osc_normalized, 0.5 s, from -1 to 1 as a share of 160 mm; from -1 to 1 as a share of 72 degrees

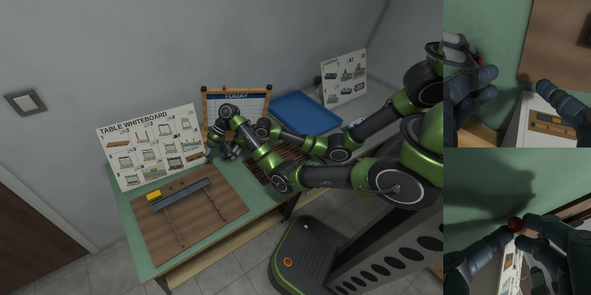R 651 86 24, 22 77 -60, -82 48 31, 4, tips 0 -12 145, 12 14 147, -12 4 145. L 663 152 78, 0 1 -100, 25 97 1, 38, tips 0 28 146, 12 -27 147, -12 -27 147. Base. Camera 233 686 874, 41 -55 -73, -80 -61 1

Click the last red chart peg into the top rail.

[0.000, 0.000, -0.018, 0.000, 0.000, 0.000, 1.00, 0.000, -0.010, 0.003, 0.000, 0.000, 0.000, 0.000, 0.000, 0.000, 0.000, 0.000, 0.000, 0.000, 0.000, 0.000, 0.41, 0.000, 0.000, 0.000, 0.000, 0.000, 0.000, 0.000, 0.000, 0.000, 0.000, 0.000, 0.000]
